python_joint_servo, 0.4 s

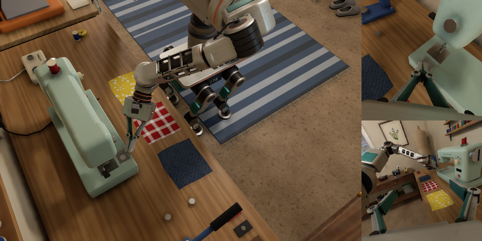R joints 44 32 -15 137 -109 72 -29, 467 -46 268, 17 98 -12, 98 -18 -10, 144. L joints -34 133 30 106 -140 67 86, 716 486 94, 57 40 -71, 57 -82 0, 0. Torso joints 171. Camera 838 980 1014, -31 -45 -84, -84 55 2
right.servo_j([0.773, 0.555, -0.253, 2.388, -1.909, 1.256, -0.513])
right.gripper.move(0.144)
left.servo_j([-0.600, 2.327, 0.526, 1.857, -2.449, 1.172, 1.496])
left.gripper.move(0.000)
torso.move(0.171)

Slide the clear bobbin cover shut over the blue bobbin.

left.servo_j([-0.504, 2.276, 0.483, 1.967, -2.476, 1.224, 1.493])
